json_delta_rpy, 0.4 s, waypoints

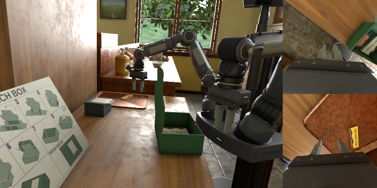R 476 -400 96, 0 0 -100, 53 -85 0, 53. L 460 385 177, -1 0 -100, 13 -99 0, 26. Base. Camera 881 853 419, -31 -91 -26, -95 31 5

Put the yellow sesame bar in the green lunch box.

{"right": {"position": {"x": 37.9, "y": -122.3, "z": -13.3}, "rotation": {"roll": -0.2, "pitch": -0.2, "yaw": 12.5}}, "left": {"position": {"x": 0.2, "y": -0.6, "z": 0.1}, "rotation": {"roll": 0.1, "pitch": 0.0, "yaw": 0.0}}, "base": {"forward": 0.1, "left": 0.0, "turn_left": 0.0}}
